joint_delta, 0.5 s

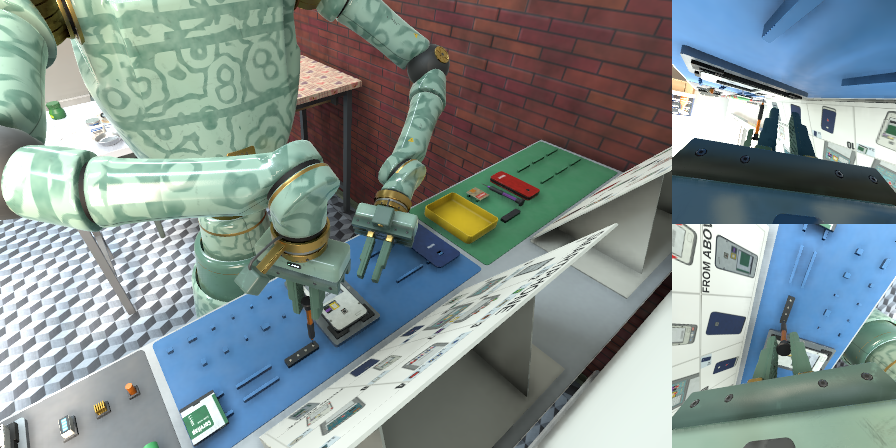R joints 75 19 -84 82 104 -104 -26, 499 -75 109, 1 0 -100, -85 -53 0, 17. L joints 47 45 -83 99 52 -6 1, 464 72 51, 46 -77 -45, 86 51 1, 16. Torso joints 370. Base. Camera 793 -236 542, -62 45 -64, 59 80 -1

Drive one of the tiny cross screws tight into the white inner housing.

R504500500502505496503483 B500500500
